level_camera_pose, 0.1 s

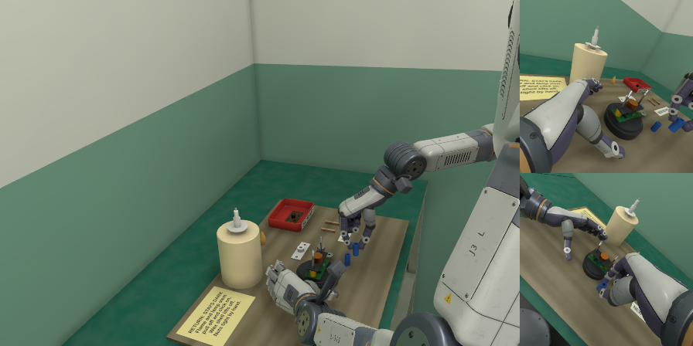R 184 602 859, -3 98 -17, -99 -1 12, 1, tips 15 34 124, 16 58 125, 7 44 68, -10 40 60, -21 39 54. L 63 647 797, 37 50 78, 83 20 -52, 96, tips 15 24 116, 21 -118 116, 5 -119 118, -12 -119 114, -28 -115 94. Base. Camera 696, -3 43 90, 100 6 0
R546651465497598483401499512001t500500500i500500500m500500500r500500500l500500500 L516662449537550578583520448096t500500500i500500500m500500500r500500500l500500500 B500500500

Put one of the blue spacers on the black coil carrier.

R537641461497598483401500512000t501511497i502489496m500500498r500501498l500500498 Lr500500499
